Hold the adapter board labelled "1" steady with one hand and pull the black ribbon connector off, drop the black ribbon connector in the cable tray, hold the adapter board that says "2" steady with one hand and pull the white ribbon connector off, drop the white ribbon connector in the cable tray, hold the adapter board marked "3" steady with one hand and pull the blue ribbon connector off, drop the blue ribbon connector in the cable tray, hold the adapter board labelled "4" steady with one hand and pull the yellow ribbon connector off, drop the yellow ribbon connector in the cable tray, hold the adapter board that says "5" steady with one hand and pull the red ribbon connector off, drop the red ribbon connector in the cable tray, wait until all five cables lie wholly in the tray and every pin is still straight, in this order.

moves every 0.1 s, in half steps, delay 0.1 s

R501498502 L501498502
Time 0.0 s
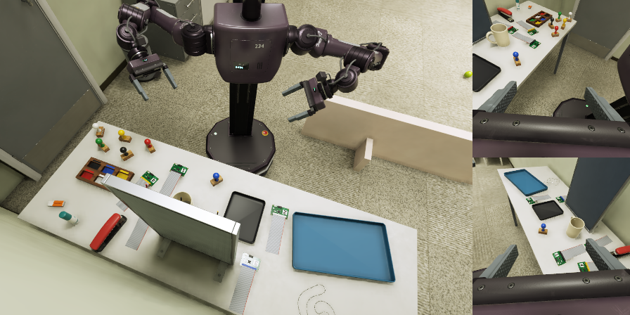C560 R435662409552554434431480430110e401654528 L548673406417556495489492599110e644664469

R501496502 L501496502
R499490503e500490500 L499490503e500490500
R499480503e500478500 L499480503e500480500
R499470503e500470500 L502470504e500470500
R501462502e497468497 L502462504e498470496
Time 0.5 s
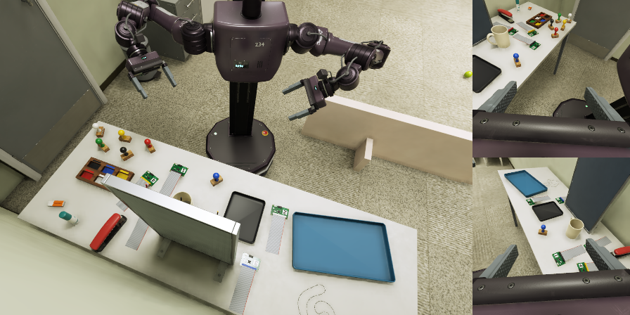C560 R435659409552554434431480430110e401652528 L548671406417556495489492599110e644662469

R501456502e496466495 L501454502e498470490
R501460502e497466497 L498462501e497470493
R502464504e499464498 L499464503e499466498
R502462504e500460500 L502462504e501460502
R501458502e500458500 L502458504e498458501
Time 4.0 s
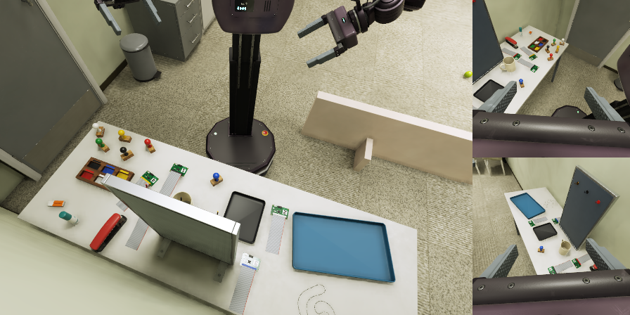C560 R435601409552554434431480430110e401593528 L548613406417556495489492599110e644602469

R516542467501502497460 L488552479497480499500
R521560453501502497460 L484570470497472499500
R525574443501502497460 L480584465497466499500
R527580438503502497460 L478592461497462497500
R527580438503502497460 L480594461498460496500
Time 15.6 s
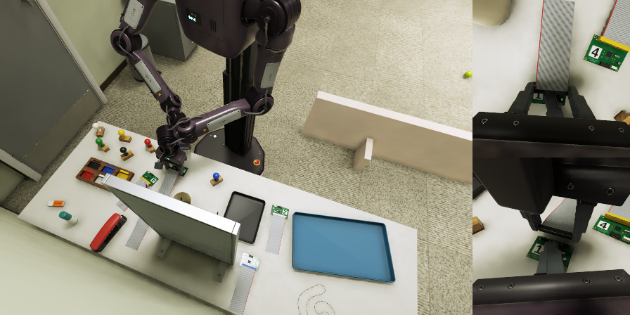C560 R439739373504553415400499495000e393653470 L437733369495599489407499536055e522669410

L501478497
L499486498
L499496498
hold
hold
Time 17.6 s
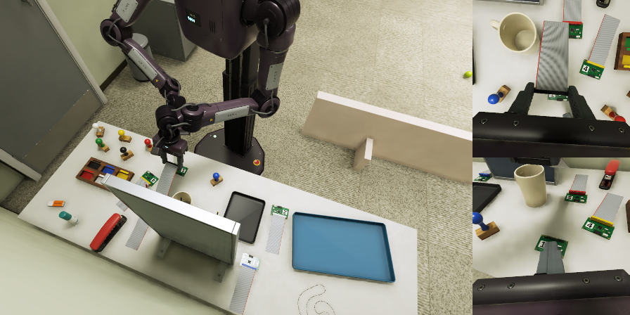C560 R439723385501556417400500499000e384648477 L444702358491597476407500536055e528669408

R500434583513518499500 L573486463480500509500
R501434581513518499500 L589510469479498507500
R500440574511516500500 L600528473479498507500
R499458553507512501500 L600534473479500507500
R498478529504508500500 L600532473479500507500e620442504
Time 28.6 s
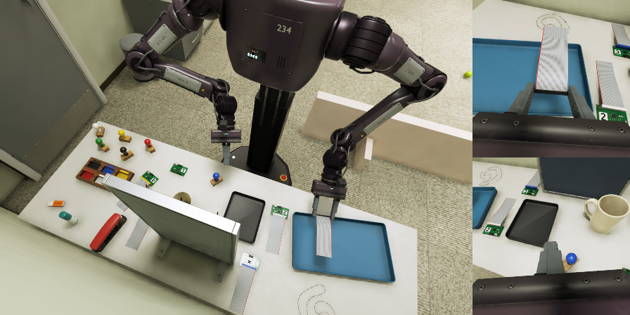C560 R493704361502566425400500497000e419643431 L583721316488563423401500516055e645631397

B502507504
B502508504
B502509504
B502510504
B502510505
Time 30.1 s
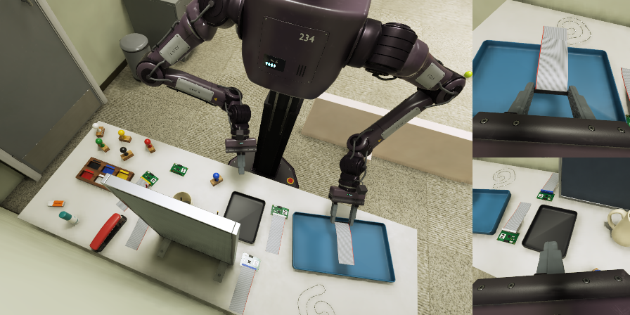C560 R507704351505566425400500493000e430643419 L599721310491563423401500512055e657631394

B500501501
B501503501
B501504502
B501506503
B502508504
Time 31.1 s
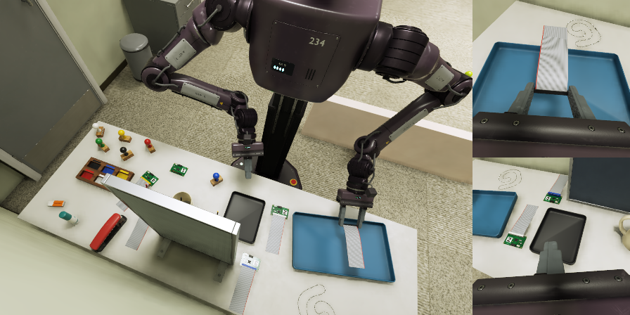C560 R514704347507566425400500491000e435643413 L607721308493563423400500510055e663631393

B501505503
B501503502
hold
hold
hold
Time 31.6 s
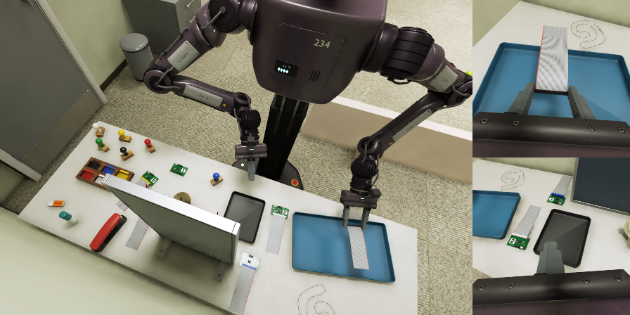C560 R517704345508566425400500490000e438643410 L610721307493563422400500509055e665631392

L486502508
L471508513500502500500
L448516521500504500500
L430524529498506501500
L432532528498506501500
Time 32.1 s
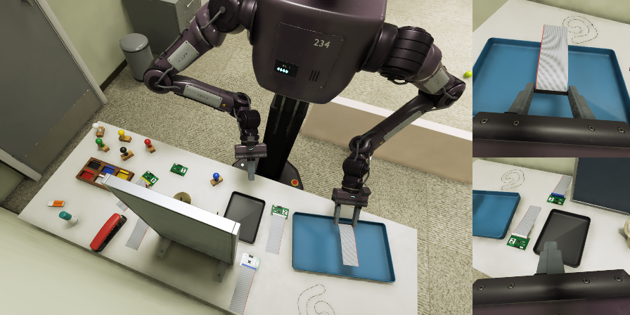C560 R517704345508566425400500490000e438643410 L603723310492563423401500510055e662636395

L444536523500506500500
L467534515
L488528508500502500500
L497516503
L499506503500502500518
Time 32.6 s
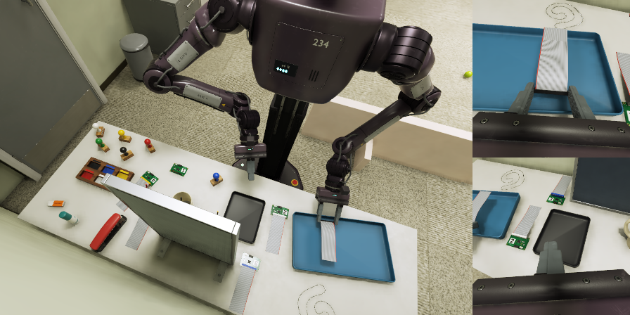C560 R516704345508566425400500490000e438643410 L591733314489562423401500515055e653646398

hold
hold
hold
hold
hold
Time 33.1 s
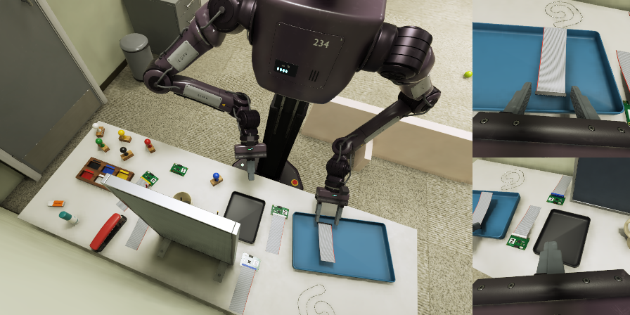C560 R516704345508566425400500490000e438643410 L590733314488563423401500515070e652646397

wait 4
L503500501
hold
hold
hold
R512506501 L499490503504500500500
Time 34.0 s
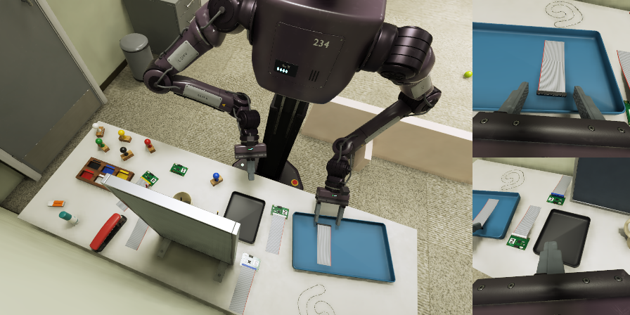C560 R516704345508566425400500490000e438643410 L591733314488563423401500515073e653646397

R528516499498502501500 L497480503510500498500
R548530494496506500500 L486476504518502496500
R567544492494508501500 L470474507526504495500
R579552491494510501500 L449478509532504492500
R585554489494510501500 L433486512534504493500
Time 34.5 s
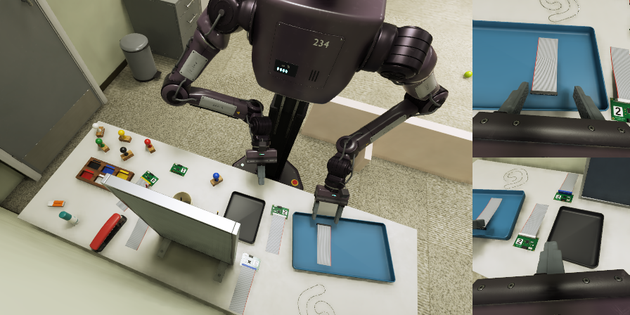C560 R529712343504563422400500495000e449653407 L586728316489575435402501517073e655644395

R580552488494508501500 L423492514536504493500e449550490
R570550484493508499500 L420496516537504490500e431560493
R549546476495508498500 L418494517538504492500
R529540472496506500500 L418494517536504493500
R512528473498504501500 L420494516536504493500
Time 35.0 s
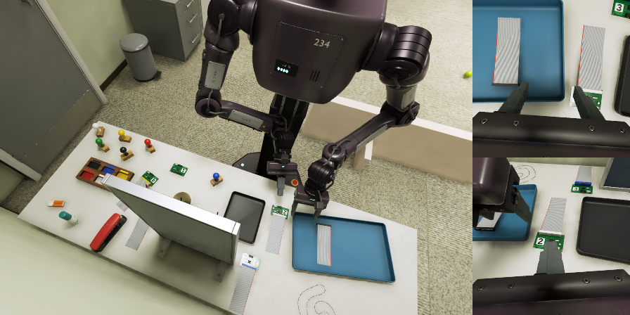C560 R547726338497558419400500503000e476666404 L564726319493593465402501521073e641657392

R501516478498504501500 L421496515536504493500
R497508488 L437504515534504492500
R499502498 L454512514530504493500
L474516511523502497500
L490516507514502498500
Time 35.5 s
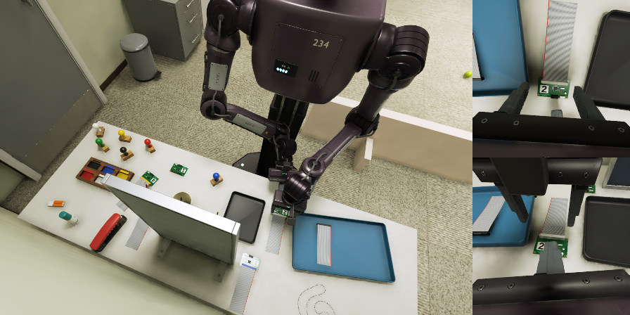C560 R548730333495557418400500506000e481667403 L548728322499600493403501525073e613668389

L498512505
hold
hold
hold
R498508490 L500498500500500500494
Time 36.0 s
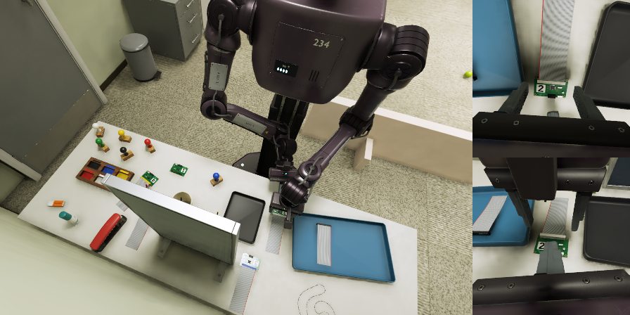C560 R548730333495557418400500505000e481667403 L547730323500600500403500526073e608669389

R497518479 L500500500
R499526468 L501510502
R498530466 L501522502
R497528477501500497500 L501528502
R499524492502500499500 L499530503
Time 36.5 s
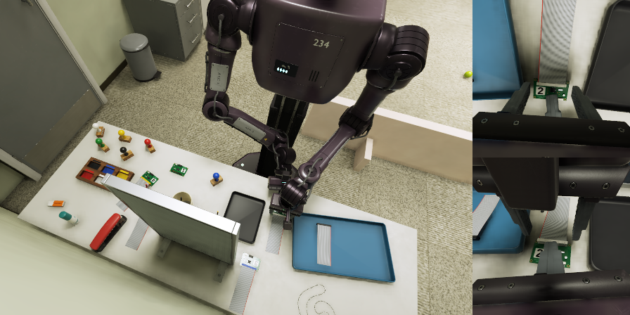C560 R547737326495557418400500506000e483667402 L547734323500600500403500526067e608669389

R497524503504500500500 L499528503
R495526509507500501500 L501524502
R492534512511498504500 L501516502
R490540513 L500508500
R488540512511500504500 L499504498
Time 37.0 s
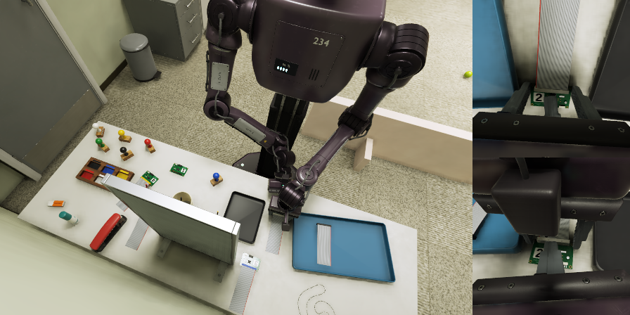C560 R548739325496558419400500506000e484667402 L547740323500600500403500526067e607669388

Re497502499
hold
hold
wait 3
L500500496
hold
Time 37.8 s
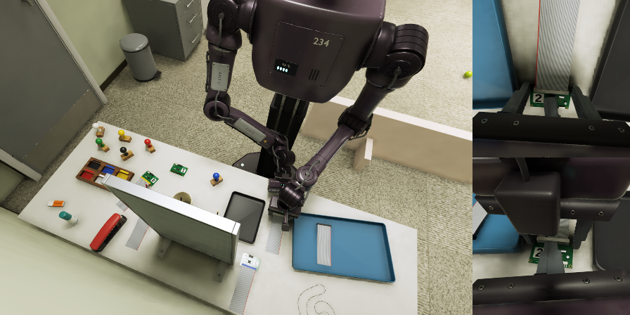C560 R548739326496558418400501506000e484667401 L547740323500600500403500526067e607669388

hold
hold
L499500498500500500474
hold
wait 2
L501500497
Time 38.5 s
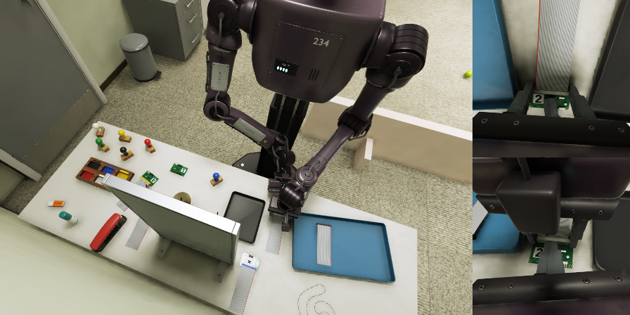C560 R548739326496558418400501506000e484667401 L547740323500600500403500526055e607670388

hold
L498496496
L497492497
L494490496499500498500
L494488496497500493500
L496488495
L500490496500500500500
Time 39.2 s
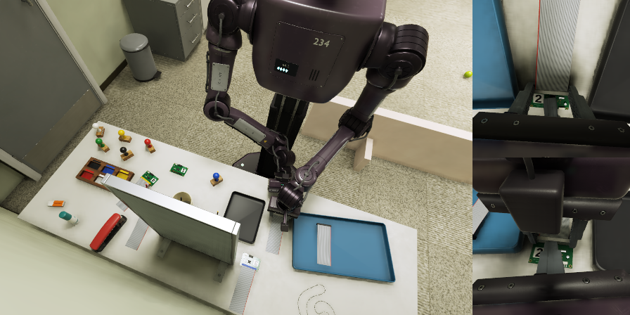C560 R548739326496558419400501506000e484667401 L547740323501600500403501526055e608670386

L501488493501500508500
L499488494502500514500
hold
L498490495497500499500
L496486495498500495500
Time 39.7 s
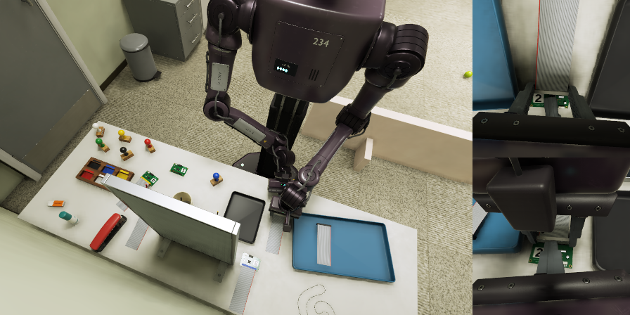C560 R548739326496558419400501506000e484667401 L547740323497600501403497526055e605669390

L497482497498500496500
L498482496
L502488499
L502484499
L500480500
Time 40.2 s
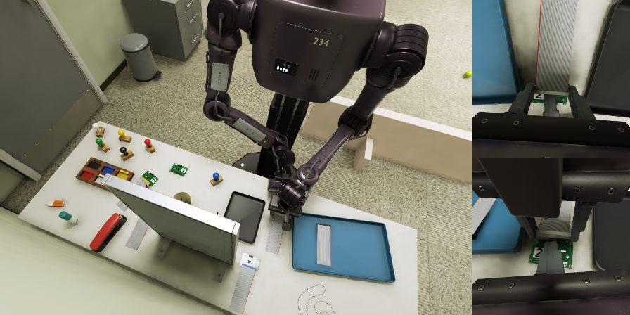C560 R548739326496558419400501506000e484667401 L546736322499600499403500526055e607669388

L500478500
L501476497
L501482497
hold
hold
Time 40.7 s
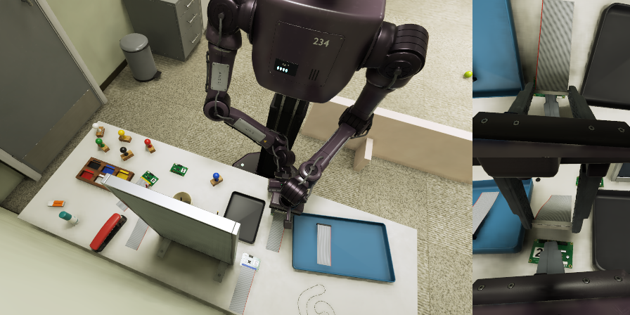C560 R548739326496558419400501506000e484667401 L546730322500600499403500526055e608669388

L499500498
hold
R490530507509498505500 L499492498
R495512502503498503500 L501480497
R497496499500500500500 L505462498498498501500
R501484502 L514436498494496501500
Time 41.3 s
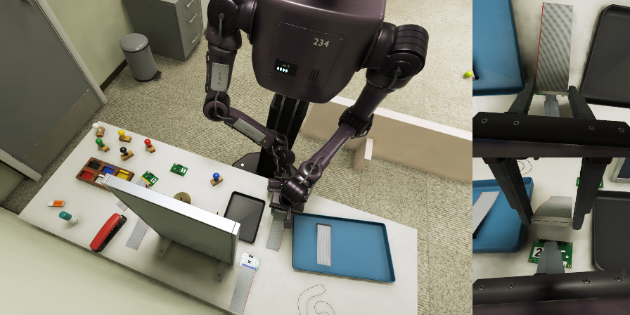C560 R547739326496557418400500505000e484667401 L546728322500600499403500526055e608670388

R499464513 L525418498487494499500e529492507
R492450532500498500500 L540412497480492500500e546490506
R470448526498496501500 L554416493477490502500e565484504
R438456503496494502500 L563428489476488500500
R417462485496492500500 L575450486474488501500
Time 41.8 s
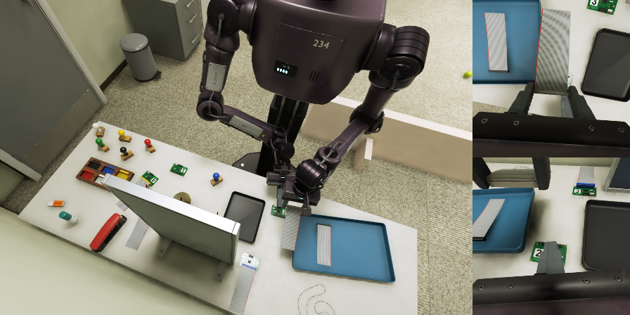C560 R544729329497557418400500504000e476666401 L555706320499599485402502519055e619667391

R405466474496490500500 L589476484474488501500
R405466472496488500500 L598494485474486501500
R405468472496488500500 L605502486471486500500
R420472477496492500500 L605508486471488500500
R444480483496494502500 L601514486472488501500e616378470
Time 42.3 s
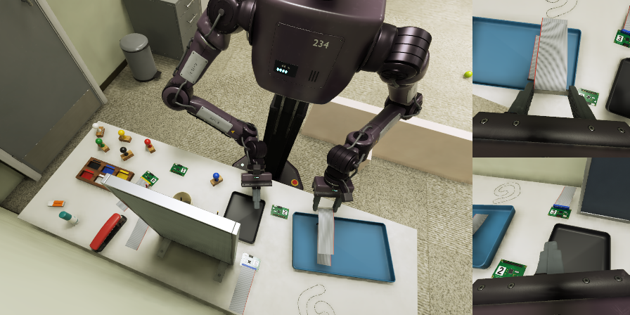C560 R519719323505554416400500494000e449652403 L580700316502592461400505506055e648651396

R468490492498496501500 L590528486473488503500e594380432
R486496498 L579548485474488501500e560412414
L570566486473488499500e517474449
L561576488471488500500
L548580494473488499500
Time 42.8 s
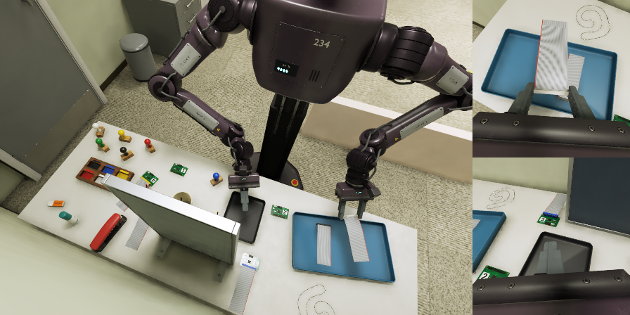C560 R511716320507553415400500491000e442646405 L604710312506579439400503493055e668627383

L534578498476488500500
L520570500480490500500
L506558499485492500500
L500544500489494500500
L499526503494498501500
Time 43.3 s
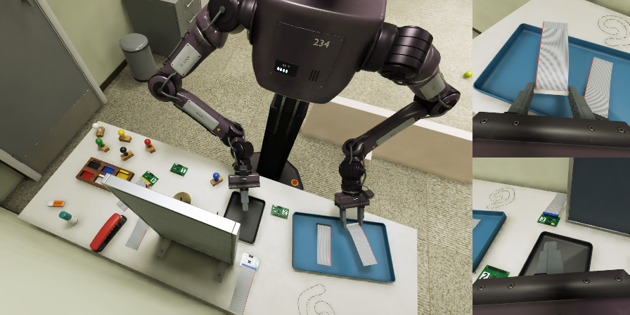C560 R511716320507553415400500491000e442646405 L612730310513565425401501483055e658642391

R501500502 L497512503
L499504503498500501500
hold
hold
hold
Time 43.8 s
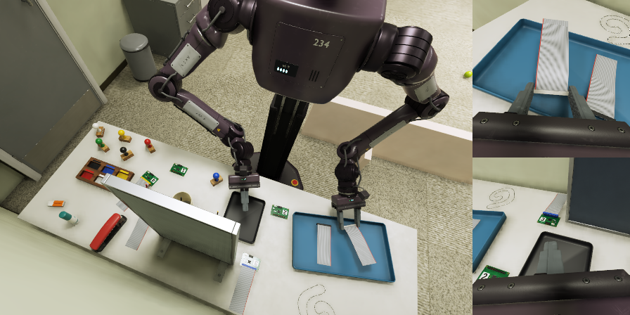C560 R511716320507553415400500491000e442646405 L612734310514562423402500482055e655645392

hold
L499498503
L500498504
hold
hold
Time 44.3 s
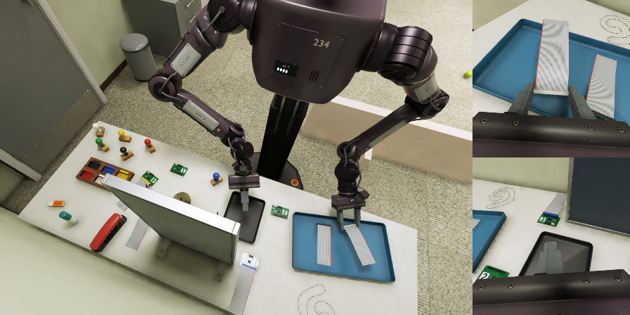C560 R511716320507553415400500491000e442646405 L612734310514562423402500482055e655645392

hold
hold
L499500503500500500518
hold
hold
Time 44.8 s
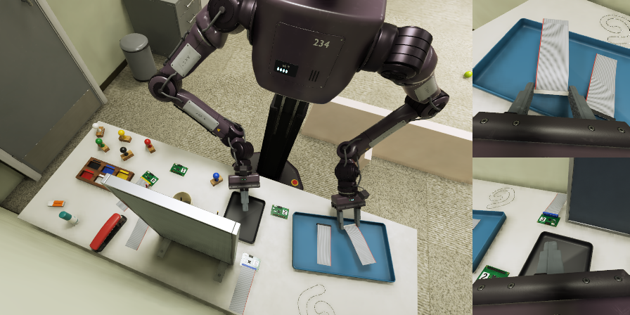C560 R511716320507553415400500491000e442646405 L612734311514562423402500482055e655645392

L501498502
hold
hold
L496486502
L491472500500504500500
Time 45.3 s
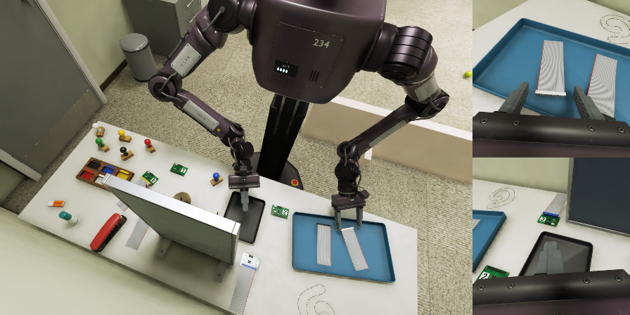C560 R511716320507553415400500491000e442646405 L612733311514562423402500482073e655645392

L475456494500508500500
L456446489500510500500
L432446484500512500500
L414452479499514498493
L404464475499514498500
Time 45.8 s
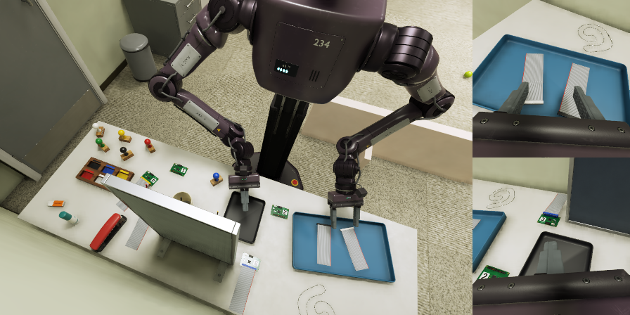C560 R511716320507553415400500491000e442646405 L600721307507562422400500491073e657643390

L397476476500514500500
L395486475501514502500
L394494473501514502500
L394496473502514499500
L393496475500514500500
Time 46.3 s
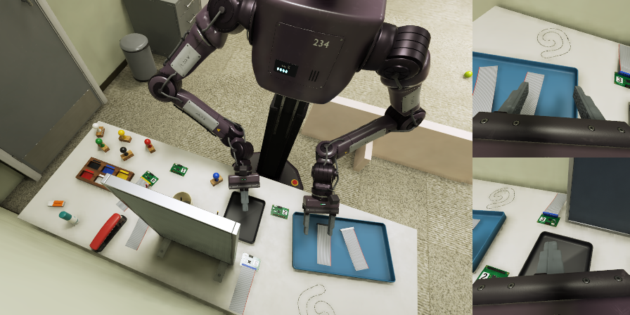C560 R511716320507553415400500491000e442646405 L571717299497563422400500504069e643657386

L393498475500514500500e434536459
L395498475500516500500e444524433
L396502474503514501500e449512415
L399510475503514501500e443508427
L404522475500514500500
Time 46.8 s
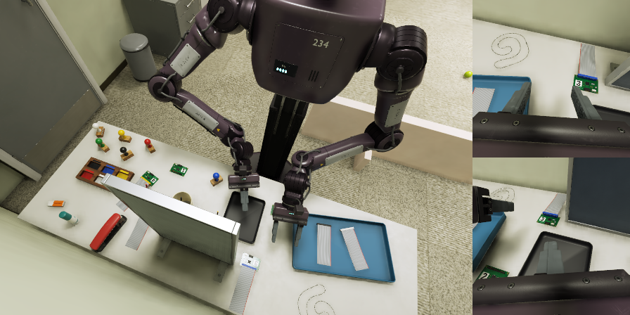C560 R511716320507553415400500491000e442646405 L542717291487564424401501517066e625665371

L407532478500514500500
L418538477501514502500
L434540475503512501500
L457536471503510501500
L474530470501508502500
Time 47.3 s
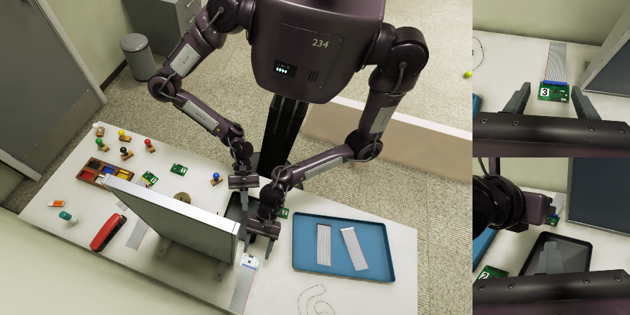C560 R511716320507553415400500491000e442646405 L519727283478564426404501529066e607667362

L488520479501506502500
L495510489
L500502496
hold
hold
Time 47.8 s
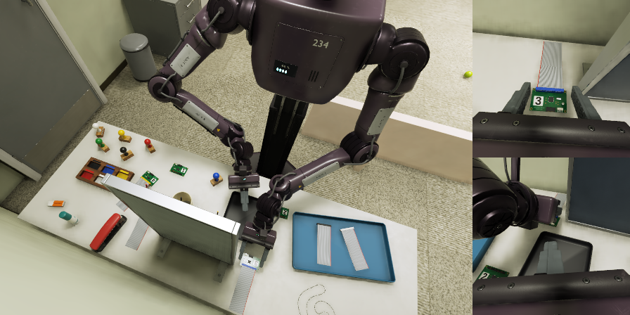C560 R511716320507553415400500491000e442646405 L516731279475564427405500532066e602667359

hold
hold
L504500500
hold
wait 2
L500508496
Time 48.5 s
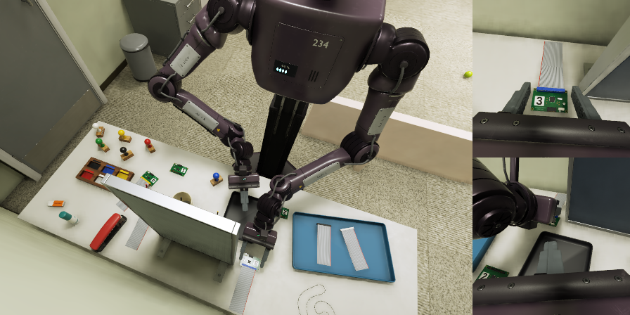C560 R511716320507553415400500491000e442646405 L516731279475564427405500532066e603667359

L497518488
L495524485
L493526485
L495522489
L499514494
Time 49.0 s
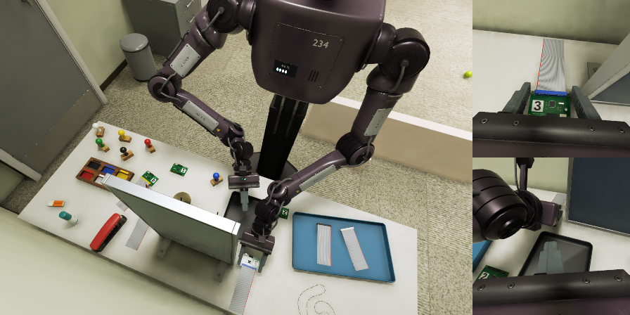C560 R511716320507553415400500491000e442646405 L515737275475564427405500532066e598666358

hold
hold
hold
L503500501500500500475
hold
L500498500
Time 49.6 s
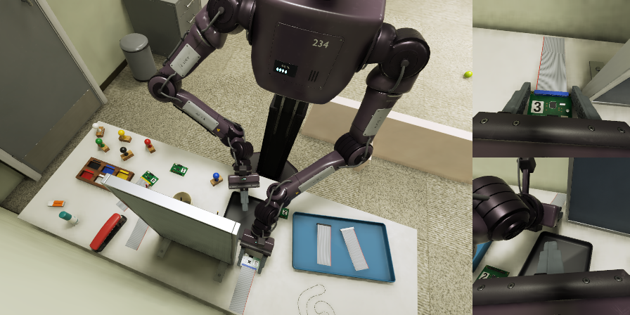C560 R511716320507553415400500491000e442646405 L515739274475564428405500532066e597666357

hold
hold
hold
L503498501
L509498500
L516498497
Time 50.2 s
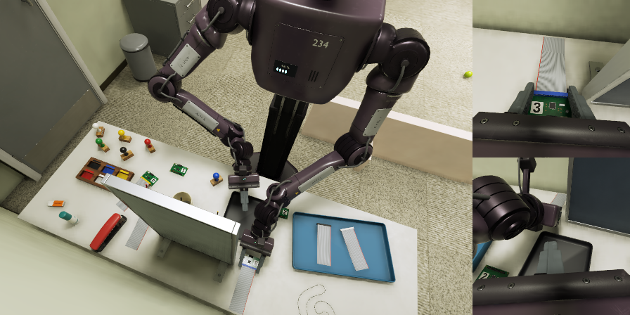C560 R511716320507553415400500491000e442646405 L515738274475564428405500532055e597666357

L524498496
L532498492
L536498493
L532498494
L523500497
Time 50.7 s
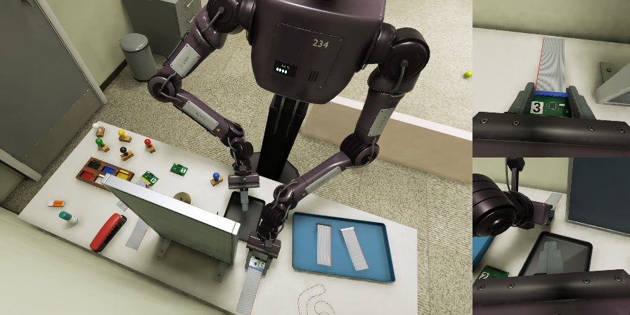C560 R511716320507553415400500491000e442646405 L522738272475564428405500532055e603666357

L512498497
L504498500
L501498502500500500518
hold
hold
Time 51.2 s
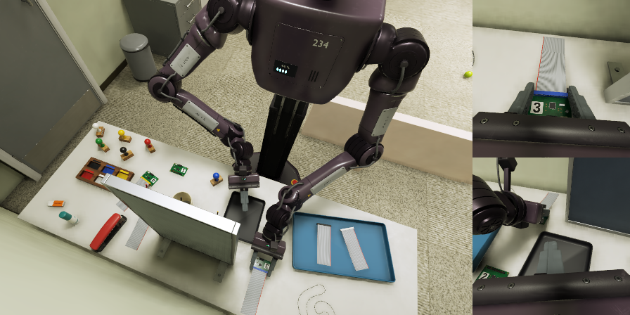C560 R511716320507553415400500491000e442646405 L525738272475564428405500532055e605666357

hold
hold
hold
hold
L503498501504500498500
R502498499 L503496501509500496500
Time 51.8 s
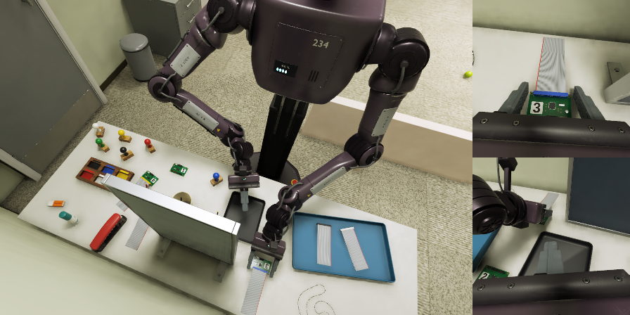C560 R511716320507553415400500491000e442646405 L524738272475564428405500532073e605666357

R507502490 L503492501519500494500e495500498
R515506474 L501490502526500490500
R525514452 L501486502533500490500
R534520430 L503484501535500489500
R542524418e549518443 L503484503536500486500
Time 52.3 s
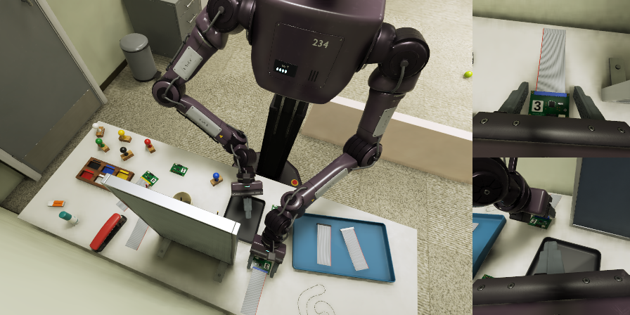C560 R515719312507552415400500491000e446649401 L525736272481581445405500532073e604666356

R542526413 L503486503536500486500
R536526418500498500500 L503484503536500488500
R528526431 L502484505536500488500
R519524445 L501482506532500488500
R510522458 L501484506528500490500
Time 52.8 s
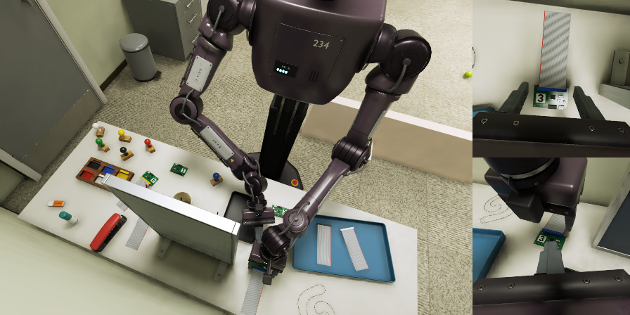C560 R524726291508552415400500491000e461653387 L525733272491596472405500532073e592664352

R504516474 L502488504523500492500
R502508486 L502490504515500495500
hold
hold
hold
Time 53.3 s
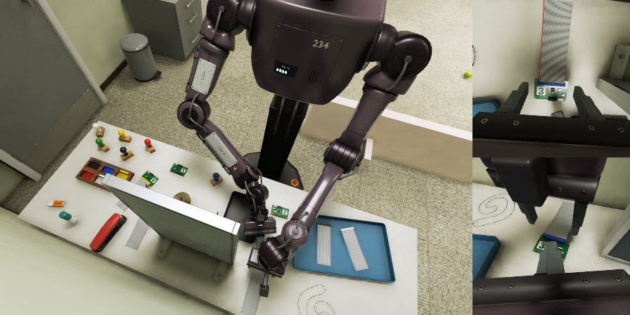C560 R526730283508553415400500490000e467655384 L525730273496599490405500533073e583660348

hold
R502508490 L501500502500500500494
R502518479
R503526472502502499500 L501510502
R505530467 L501520502500498500500
